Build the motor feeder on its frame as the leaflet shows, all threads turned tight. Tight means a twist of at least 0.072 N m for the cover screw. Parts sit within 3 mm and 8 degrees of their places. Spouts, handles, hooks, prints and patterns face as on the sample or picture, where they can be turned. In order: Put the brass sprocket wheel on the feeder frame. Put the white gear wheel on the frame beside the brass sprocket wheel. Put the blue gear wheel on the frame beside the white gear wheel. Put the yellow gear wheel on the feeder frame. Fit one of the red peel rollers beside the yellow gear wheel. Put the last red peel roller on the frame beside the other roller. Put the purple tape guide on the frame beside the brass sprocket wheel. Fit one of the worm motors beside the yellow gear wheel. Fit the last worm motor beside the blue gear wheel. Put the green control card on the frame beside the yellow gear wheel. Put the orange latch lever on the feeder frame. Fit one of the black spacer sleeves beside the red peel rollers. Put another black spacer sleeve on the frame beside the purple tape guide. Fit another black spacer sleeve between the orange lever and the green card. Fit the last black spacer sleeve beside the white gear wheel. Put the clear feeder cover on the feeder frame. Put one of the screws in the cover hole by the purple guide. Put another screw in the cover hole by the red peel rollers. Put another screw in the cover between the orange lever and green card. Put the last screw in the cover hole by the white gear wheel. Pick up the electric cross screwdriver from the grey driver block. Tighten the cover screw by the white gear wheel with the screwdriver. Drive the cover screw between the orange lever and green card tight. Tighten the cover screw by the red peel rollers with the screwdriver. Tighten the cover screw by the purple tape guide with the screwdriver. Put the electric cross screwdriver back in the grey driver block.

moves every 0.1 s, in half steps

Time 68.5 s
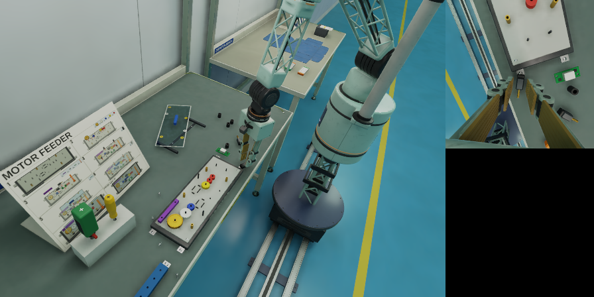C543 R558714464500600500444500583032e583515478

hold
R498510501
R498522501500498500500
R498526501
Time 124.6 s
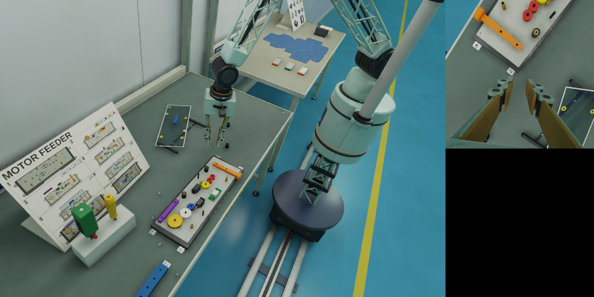C543 R520706480499600499400499499031e572515500

R540500614
R542500613
R541500611
R542500613
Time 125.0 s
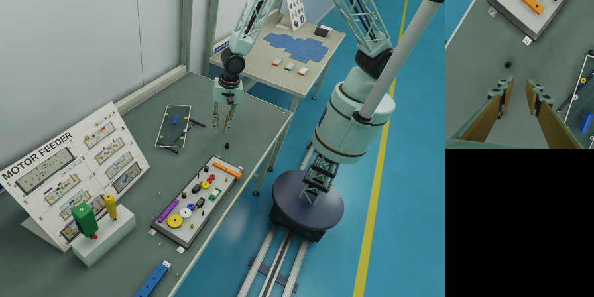C543 R530706506499600499400499499031e572511516

R540502614
R541504611
R535514598
R529528581
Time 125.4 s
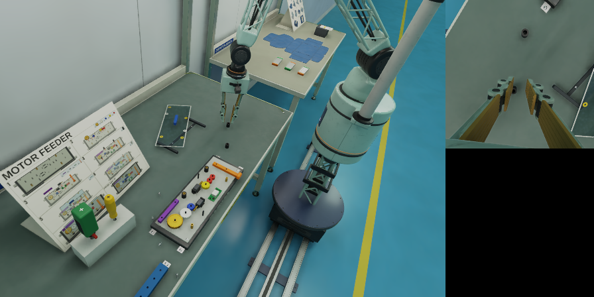C543 R539707528499600499400499499031e572509532

R517536550
R505532520
R500520500
R499510498
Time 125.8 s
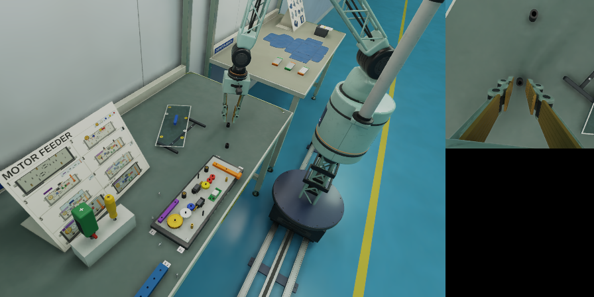C543 R541713534500600499400500500031e568513536

hold
hold
hold
hold
